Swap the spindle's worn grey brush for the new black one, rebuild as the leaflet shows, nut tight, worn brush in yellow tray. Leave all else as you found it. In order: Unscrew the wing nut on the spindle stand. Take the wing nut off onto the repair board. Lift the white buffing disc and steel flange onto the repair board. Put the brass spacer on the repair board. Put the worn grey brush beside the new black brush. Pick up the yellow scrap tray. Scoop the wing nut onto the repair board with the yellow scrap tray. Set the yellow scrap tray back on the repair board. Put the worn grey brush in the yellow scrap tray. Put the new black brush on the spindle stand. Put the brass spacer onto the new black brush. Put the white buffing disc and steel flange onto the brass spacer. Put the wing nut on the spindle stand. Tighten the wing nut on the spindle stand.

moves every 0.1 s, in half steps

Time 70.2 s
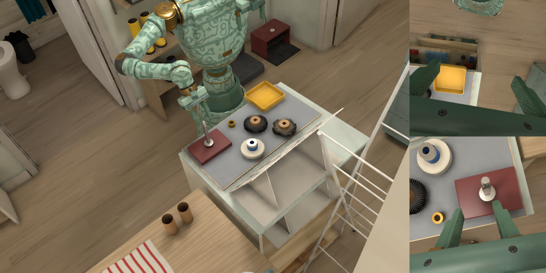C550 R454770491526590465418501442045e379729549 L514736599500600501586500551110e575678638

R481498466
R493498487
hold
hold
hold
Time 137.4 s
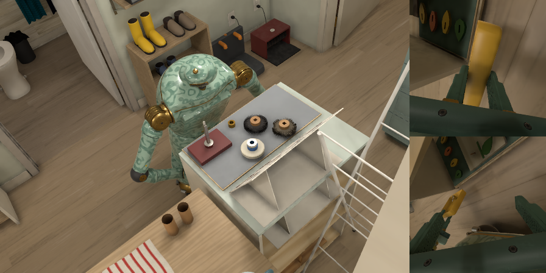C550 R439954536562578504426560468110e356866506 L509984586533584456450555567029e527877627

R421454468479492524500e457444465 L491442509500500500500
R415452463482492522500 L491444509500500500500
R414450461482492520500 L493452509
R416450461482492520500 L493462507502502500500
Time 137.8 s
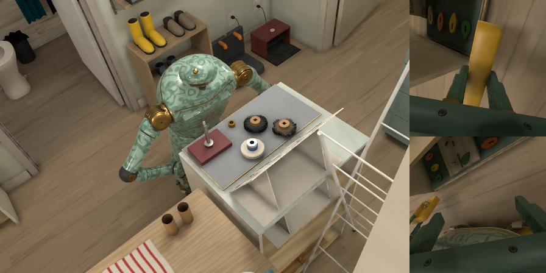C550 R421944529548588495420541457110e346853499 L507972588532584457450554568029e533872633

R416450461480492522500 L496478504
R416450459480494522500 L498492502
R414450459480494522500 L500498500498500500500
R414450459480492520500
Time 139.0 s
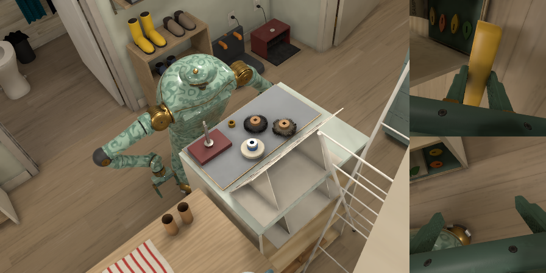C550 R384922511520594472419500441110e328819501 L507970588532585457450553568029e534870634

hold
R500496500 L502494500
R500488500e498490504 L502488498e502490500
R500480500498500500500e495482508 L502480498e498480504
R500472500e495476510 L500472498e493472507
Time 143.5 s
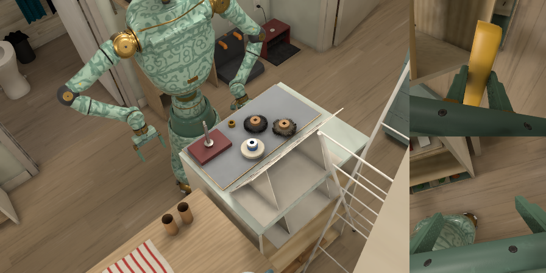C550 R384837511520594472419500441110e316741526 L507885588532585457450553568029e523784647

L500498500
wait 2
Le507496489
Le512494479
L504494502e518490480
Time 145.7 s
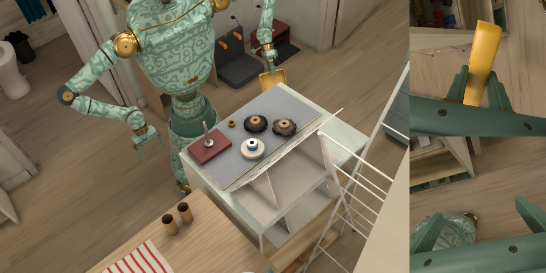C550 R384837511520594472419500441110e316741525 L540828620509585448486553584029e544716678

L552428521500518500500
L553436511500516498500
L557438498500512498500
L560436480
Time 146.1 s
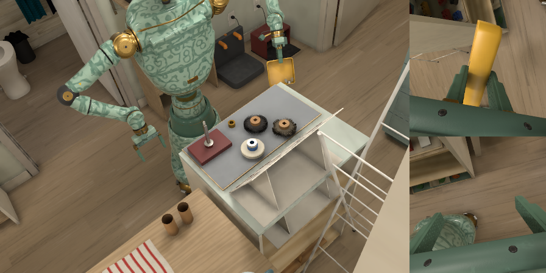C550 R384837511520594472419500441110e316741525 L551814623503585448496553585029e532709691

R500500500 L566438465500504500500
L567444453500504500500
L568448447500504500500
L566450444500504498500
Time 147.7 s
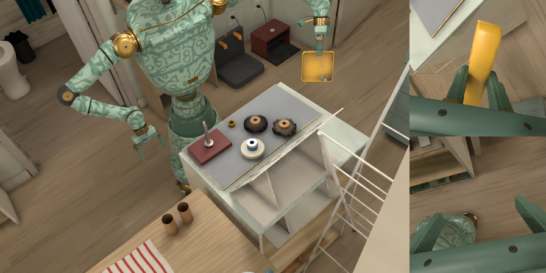C550 R384837511520594472419500441110e316741525 L584772574490589455522546586029e552725661

L419474445504528498500
L419474445504528498500
L419472445504528500500e513502449
L419474445504528500500
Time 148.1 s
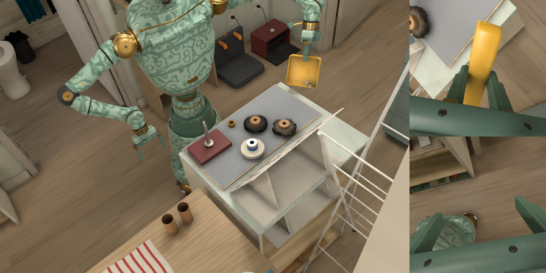C550 R384837511520594472419500441110e316741525 L567767562482590461539543581029e555727652

L432476455502524498500
L447484466502518498500
L470490483
L489494493500504502500
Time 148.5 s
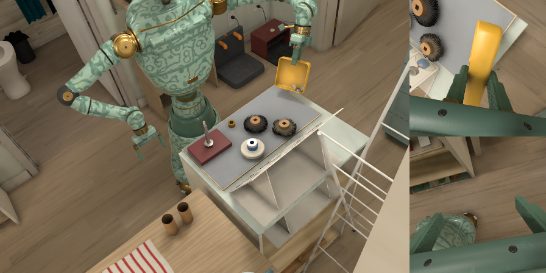C550 R384837511520594472419500441110e315741525 L555763554478592466550540576029e557727644

hold
hold
L499500494500500498500
L498502484502500496500
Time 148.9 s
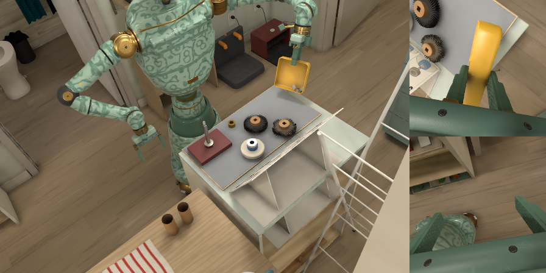C550 R384837511520594472419500441110e315741525 L555763554478591466551541576029e557727643

L497508472507500495500
L496514463509498495500
L494520457511498493500
L494524457513500491500
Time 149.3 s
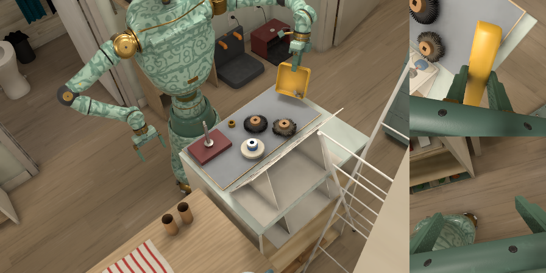C550 R384837511520594472419500442110e315741525 L555766546481594472552533579029e557728632

L494526463513500489500
L491524469513500489500
L489518475515500488500
L486512478519500488500
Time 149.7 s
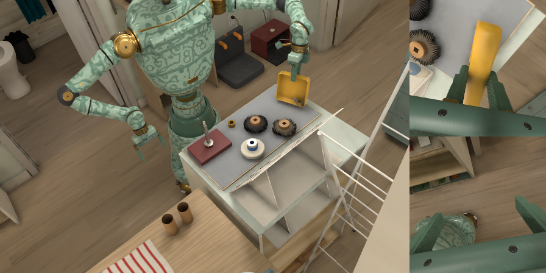C550 R384837511520594472419500441110e315741525 L553772539489598483554520582029e556728620

L484508478522500486500
L484504478522500484500
L484500478522500484500
L482500478522500484500
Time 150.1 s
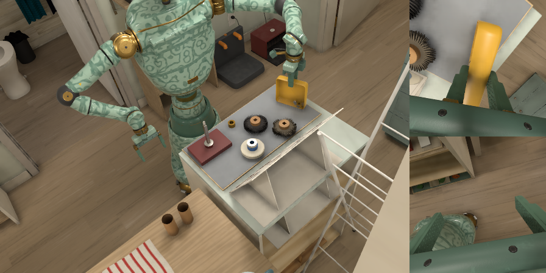C550 R384837511520594472419500442110e315741525 L550773535500600500555500583029e552723607

L482498478522500486500
L484498478520500486500
L488502481517500488500
L489502485515500489500e471480453
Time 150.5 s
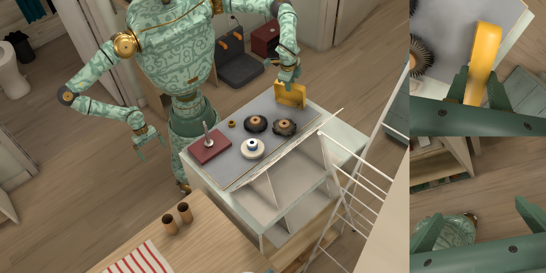C550 R384837511520594472419500442110e315741525 L547773530510598515555482582029e546719594

L489504485513500489500e470478459
L489504485513500489500e467480454
L489504485513500491500e468490462
L491504487509500493500e473494467
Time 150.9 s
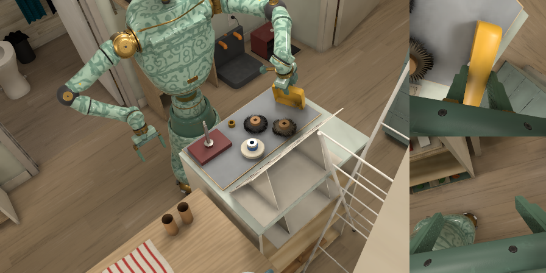C550 R384837511520594472419500442110e316741526 L545774527517595527553468579029e539715584

L493504491507500495500e478494476
L495502493505500494500
L496502496
hold
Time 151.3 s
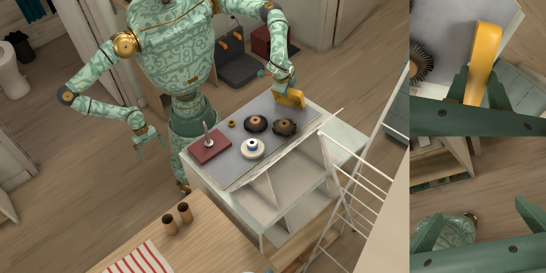C550 R384837511520594472419500441110e316741525 L543774525521593532551462577029e535713580

hold
L497502494502500496500
L493504489509500495500
L491504487509500493500
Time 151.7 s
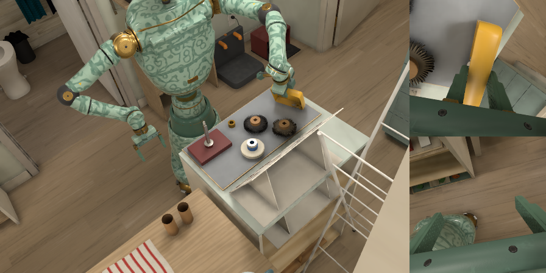C550 R384837511520594472419500442110e316741526 L543774524523591535550458576029e531714577

L491504489509500493500
L493504491507500495500
L495504491507500495500
L495504491507500495500
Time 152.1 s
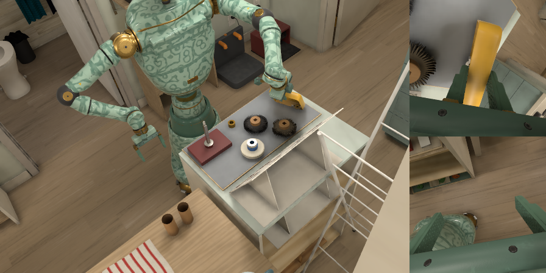C550 R384837511520594472419500441110e316741525 L541775522527587541548451572029e524715571

L495504493505500494500
L497504494504500496500
L496504496502500498500
L498502496500500498500
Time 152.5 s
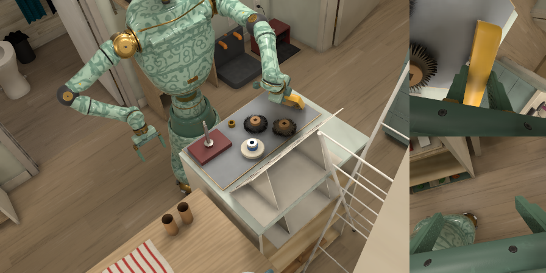C550 R384837511520594472419500442110e316741525 L540776521530584545546446570029e519716567

hold
hold
L502500502
L505500507
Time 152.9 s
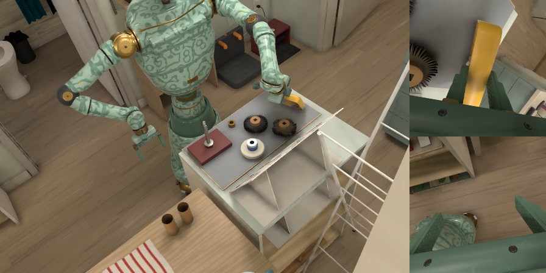C550 R384837511520594472419500441110e316741525 L540776521530584546546446570029e519717567

L507500509
L509502513
L509500513
L509500513
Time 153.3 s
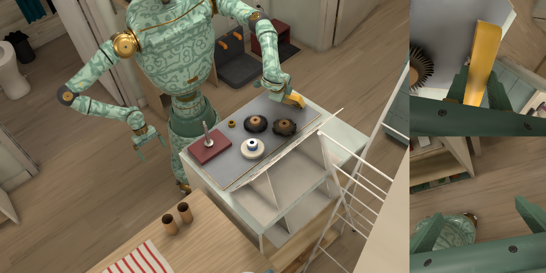C550 R384837511520594472419500442110e316741526 L542776523529584545547446570029e522715569

L511502513
L509502513
L511502515
L511502515
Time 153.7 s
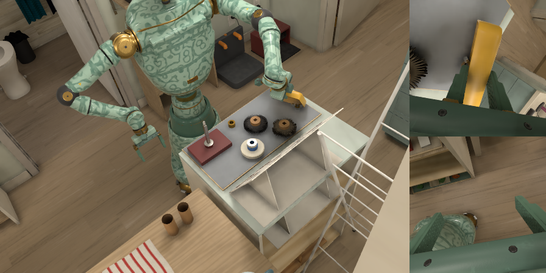C550 R384837511520594472419500441110e316741526 L543776525529584545547446570029e525714571

L512502515
L512502515
L509502511
L505502507
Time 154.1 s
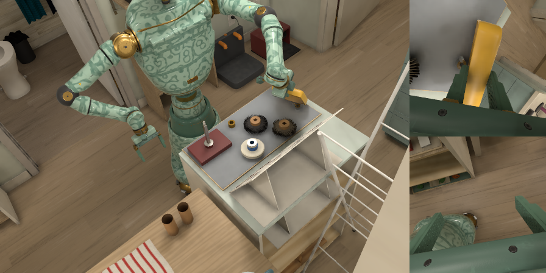C550 R384837511520594472419500441110e316741526 L545776528529584545546446570029e528714574

hold
hold
R504476498508504503460 L507494513494500503500
R509448493514510505460 L510486523487500507500
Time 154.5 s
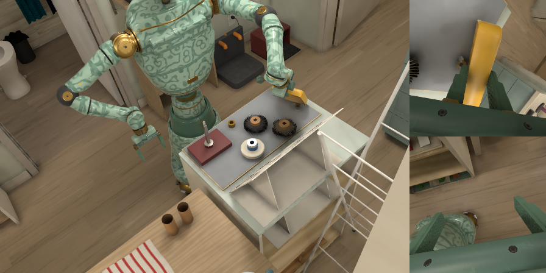C550 R384835511519595474418501442092e315740525 L545775528529585544547448571029e530713576

R515420488519518510460 L510474535479498512500e563472567
R520404486525522513475 L510466541474496517500
R520394486529524513500 L510460543470494521500
R522392486529524511500 L510460543470494521500
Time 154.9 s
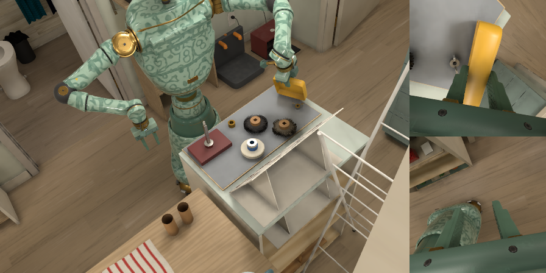C550 R388816507509599488410502456045e316734522 L547769536518595527550467580029e544708593

R528394487529524511500 L508468537470496519500
R534396485529524513500 L505476529470496519500
R542398486531524513500 L502484516470494517500
R552402487529524513500 L501488510468494517500
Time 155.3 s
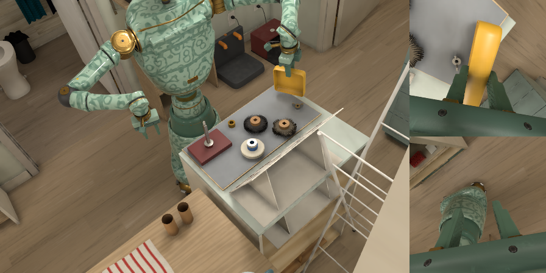C550 R395794504500600508404502473045e324734515 L549764542505600505550493587029e553711612

R564408486525526509500 L499492506468494517500
R574412485520528504500 L499492506468494515500
R582418486518528502500 L497492506468494515500
R588426487516528502500 L497492506466494517500
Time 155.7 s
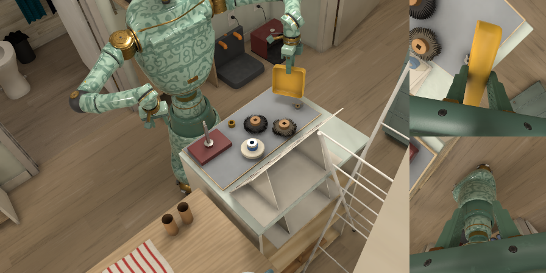C550 R410775501500597523400502493045e340732503 L548762543494598481545519587029e557717625

R596434488514528499500 L497492508466494517500
R600438490512526499500 L499490508468494515500
R600442490512526499500 L499490506468494515500
R600442490512526497500 L497490506468494517500
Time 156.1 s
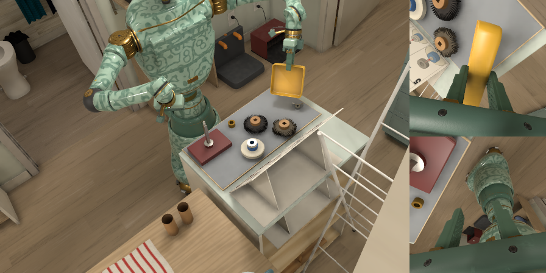C550 R431762499505594533401501512045e359726496 L548760544485589458537545581029e557722639

R600444490512526497500 L497490508466494517500
R596446490510524497500 L499488508466494515500
R577456492508520499500 L499488508468494515500
R555470496506514499500 L499488506470494515500
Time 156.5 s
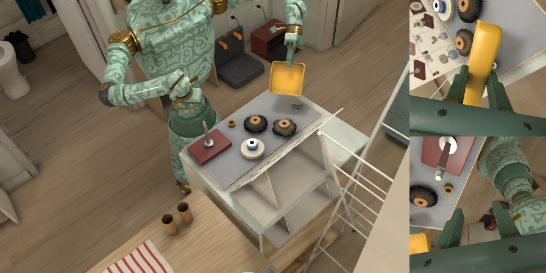C550 R451751497511591539404499529045e377719494 L548758546478575437527566570029e555724652

R528484497502508498500 L497490506475496511500
L498492504483498508500
L498496502492498503500
hold
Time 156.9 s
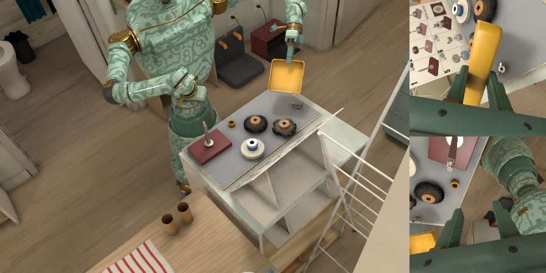C550 R454749497513591540405499532045e380717494 L548757546475564427521577561029e553724658

L500500502500500500500
hold
hold
hold
hold
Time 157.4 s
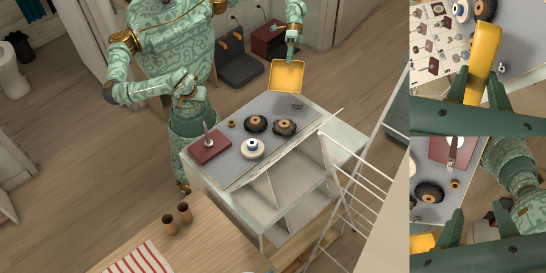C550 R454749497513591540405500532045e380718494 L548757546475564427521577561029e553724659

R498500500
L498498502
R498500500
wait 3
L498498500
hold
L496498500 B500501500
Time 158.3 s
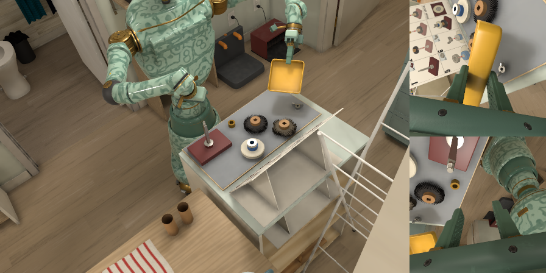C550 R454749496513591540405500532045e380718494 L547757546475564427521577561029e553724659

L494500497 B500503500
L492500497 B500504500
L492500497 B500504500
L490498497 B501505500
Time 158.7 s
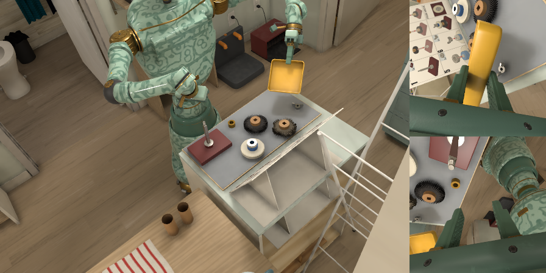C550 R455749497513591539405500532045e381718495 L547757547475564427521577561029e555724659

L486498495 B501506500
L487498493 B500507500
L487498493 B500508500
L484498494 B500509500
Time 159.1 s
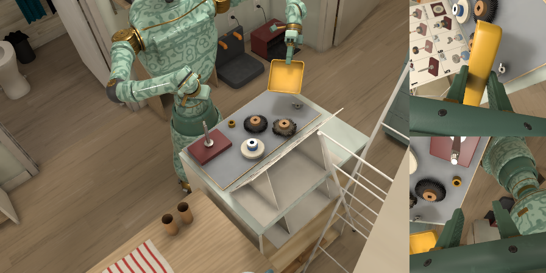C550 R458749498513591540405500532045e383718496 L547757546475564427521577561029e558725659

L483498492 B501509500
L483498492 B501510500
L481498490 B500511500
L479500490 B500511500
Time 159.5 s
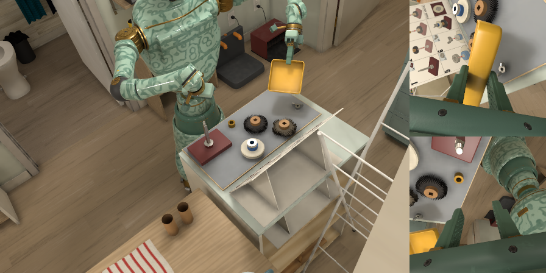C550 R462749500513591540405500532045e387718498 L547757546475564428521577561029e562725659

L477498492 B501512500
L477498490 B501513500
L477500488 B501513500
L475500487 B501514500
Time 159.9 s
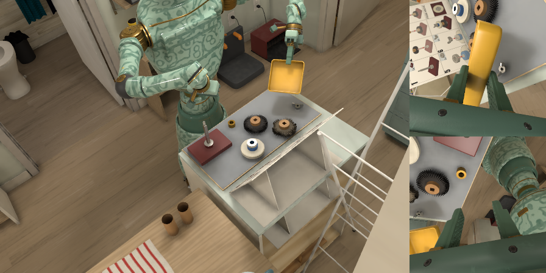C550 R466749503513591540405500532045e392718500 L547757546475564428521577561029e567726658

L473498487 B500515500
L473498487 B500515500
L471498487 B501515500
L469498487 B501516500
